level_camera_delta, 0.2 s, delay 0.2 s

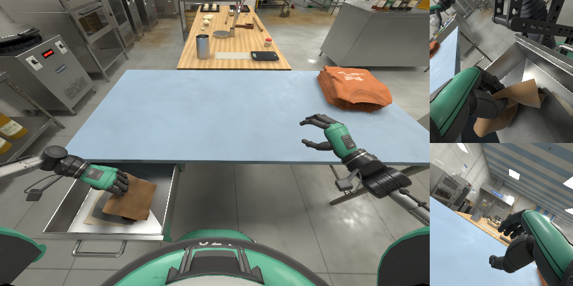R 312 371 329, -32 62 72, -18 -78 59, 49, tips 15 15 124, 21 79 126, 4 79 126, -12 80 122, -28 82 109. L -367 551 182, 12 99 -5, -98 13 17, 0, tips 17 -44 122, 22 -59 125, 4 -59 125, -13 -54 121, -28 -56 109. Base. Head 0 48. Camera 1334, 0 80 61, 100 0 0

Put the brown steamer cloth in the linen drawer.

R500500500500500500499t500500500i500500500m500500500r500499500l501499500 L486506501500500498499t500490496i499509497m499503499r500501500l500500500 B500500500
